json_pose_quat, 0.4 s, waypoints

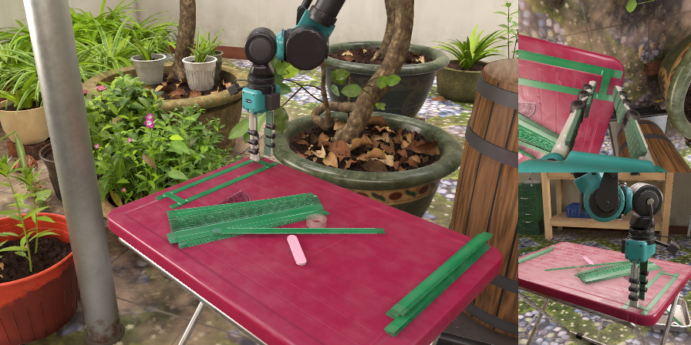R 855 184 535, 0 0 -100, -37 -93 0, 34. Camera 403 1238 1005, 36 -83 -42, -92 -40 -1
{"arm": {"position": [0.855, 0.184, 0.535], "rotation": [0.001, 0.982, -0.189, 0.000], "gripper": 0.034}}

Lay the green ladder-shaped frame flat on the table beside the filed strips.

{"arm": {"position": [0.855, 0.185, 0.518], "rotation": [0.001, 0.982, -0.190, 0.000]}}
